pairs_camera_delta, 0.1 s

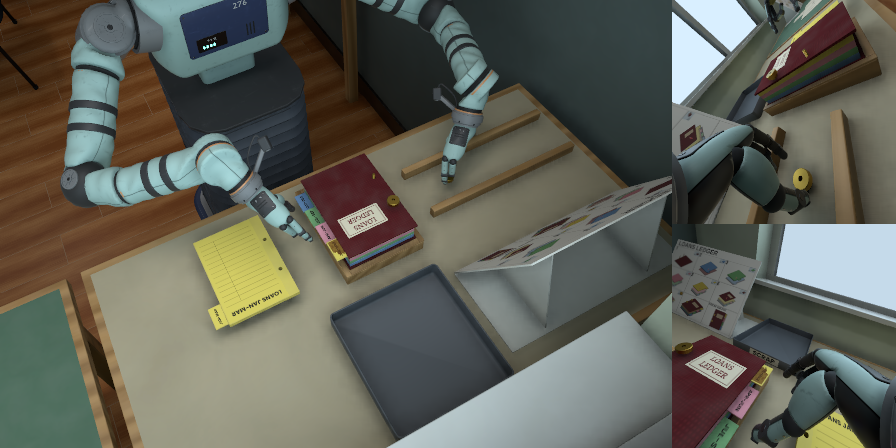R -71 -2 1099, 48 28 83, 46 72 -52, 45, tips 13 0 105, 13 79 105, 5 36 62. L 250 -118 1266, 5 56 83, 34 -79 51, 30, tips 13 -10 104, 13 -68 105, 6 -36 62. Base. Camera 1809, -5 -56 -83

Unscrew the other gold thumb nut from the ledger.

R: position x=+0 y=+0 z=+0 grip=+1 thumb thumb_x=+0 thumb_y=+0 thumb_z=+0 index index_x=+0 index_y=+0 index_z=+0 middle middle_x=-1 middle_y=+0 middle_z=+0 | L: position x=-9 y=-12 z=-29 rotation rx=+0.5 ry=+6.0 rz=+8.8 grip=+1 thumb thumb_x=+0 thumb_y=+0 thumb_z=+0 index index_x=+0 index_y=+0 index_z=+0 middle middle_x=+0 middle_y=+0 middle_z=+0 | base forward=+0 left=+0 turn_left=+0.0
